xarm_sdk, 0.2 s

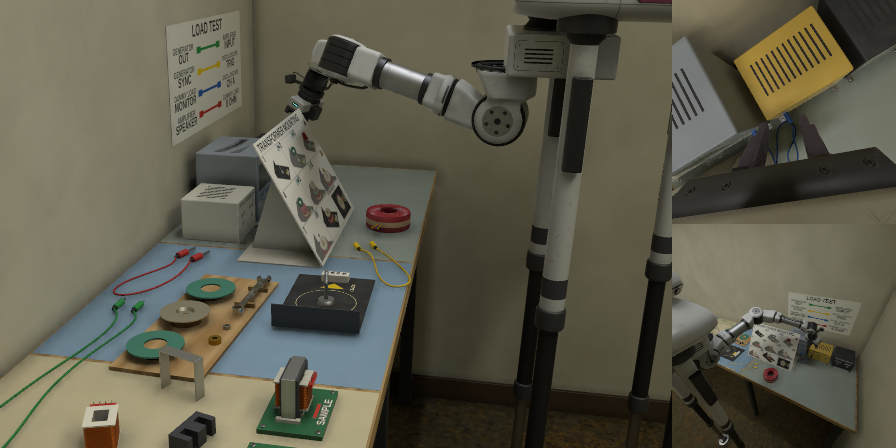R 778 -439 166, 40 -9 -91, -33 -94 -6, 40. Base. Camera 307 1622 640, 16 -93 -33, -99 -17 1
arm.set_servo_cartesian([777.5, -439.0, 165.5, -176.5, -24.2, -20.7])
arm.set_gripper_position(312)
base.move(0.0, 0.0, 0.0)

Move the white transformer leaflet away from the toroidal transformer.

arm.set_servo_cartesian([776.8, -427.5, 211.2, -180.6, -23.6, -29.1])
